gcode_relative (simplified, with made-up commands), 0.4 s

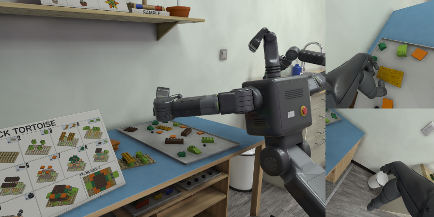R 322 -389 1002, 0 0 -100, 100 0 0, 96, tips 15 -12 123, 21 106 124, 4 106 125, -13 107 122, -28 104 102. L 649 211 789, -1 0 -100, -89 45 1, 18, tips 16 -23 106, 17 -70 108, 6 -44 74, -10 -40 66, -22 -39 60. Base. Camera -658 1149 1254, 79 -57 -23, -58 -81 0

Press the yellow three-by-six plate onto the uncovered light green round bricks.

T1 G91 G1 X0.1 Y0.0 Z0.0
T2 G91 G1 X0.9 Y-1.8 Z-9.6 A0.1 B0.1 C-0.3 S18.7
